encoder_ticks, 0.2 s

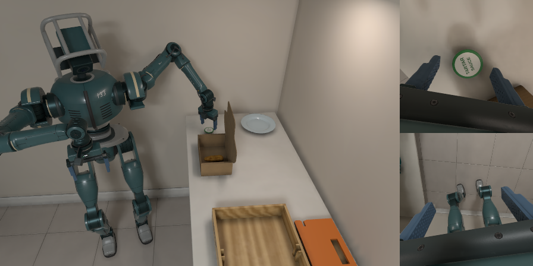R joints 99 23 -85 101 -80 96 -101, 414 -41 1071, 0 0 -100, 0 -100 0, 110. L joints 61 134 -106 111 -92 49 -84, 45 615 882, -7 11 -99, 88 48 -1, 84. Torso joints 419. Base. Camera 1273 57 1825, -74 30 -60, 38 93 0
3177,2307,1077,3198,1138,3144,902,110,2738,3570,837,3311,1006,2605,1092,84,419,0,0,2048

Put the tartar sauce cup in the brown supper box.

3177,2306,1077,3197,1138,3144,902,110,2741,3554,821,3303,997,2591,1102,84,419,0,0,2048
